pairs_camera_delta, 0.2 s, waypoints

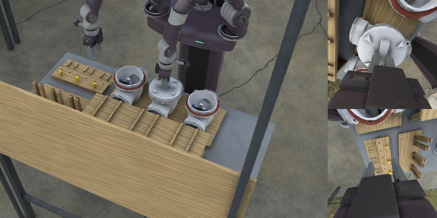R -323 -265 1963, -2 65 76, -41 69 -60, 50. L 6 -112 1920, -3 65 76, 17 -74 65, 20. Base. Camera 1559, 3 -65 -76

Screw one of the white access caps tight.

R: position x=+0 y=+0 z=+0 | L: position x=+1 y=+0 z=+0 rotation rx=-0.9 ry=+11.0 rz=+13.0 grip=-10 | base forward=+0 left=+0 turn_left=+0.0
